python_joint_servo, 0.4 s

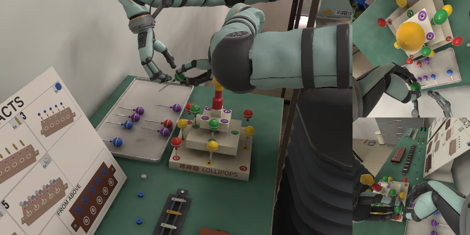R joints 69 37 -50 65 141 -120 31, 481 -134 990, -68 -13 -72, 33 83 -45, 27, tips 11 20 104, 20 59 105, 6 60 105. L joints 84 7 -80 92 68 -96 -28, 449 -141 975, 94 3 -33, 30 40 87, 18, tips 12 -23 104, 20 -53 105, 5 -53 104. Torso joints 294. Base. Camera 403 713 1398, 6 -84 -54, -100 -8 2
right.servo_j([1.199, 0.649, -0.870, 1.137, 2.466, -2.099, 0.539])
right.gripper.move(0.027)
right.move_thumb(0.011, 0.020, 0.104)
right.move_index(0.020, 0.059, 0.105)
right.move_middle(0.006, 0.060, 0.105)
left.servo_j([1.463, 0.125, -1.401, 1.612, 1.185, -1.683, -0.492])
left.gripper.move(0.018)
left.move_thumb(0.012, -0.023, 0.104)
left.move_index(0.020, -0.053, 0.105)
left.move_middle(0.005, -0.053, 0.104)
torso.move(0.294)
base.move(0.000, 0.000, 0.000)

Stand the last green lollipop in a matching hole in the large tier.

right.servo_j([1.199, 0.650, -0.870, 1.141, 2.465, -2.098, 0.541])
right.gripper.move(0.031)
right.move_thumb(0.012, 0.018, 0.104)
right.move_index(0.020, 0.061, 0.105)
right.move_middle(0.005, 0.062, 0.105)
left.servo_j([1.548, 0.139, -1.341, 1.712, 1.410, -1.725, -0.671])
left.gripper.move(0.003)
left.move_thumb(0.013, -0.035, 0.101)
left.move_index(0.019, -0.046, 0.103)
left.move_middle(0.005, -0.047, 0.102)
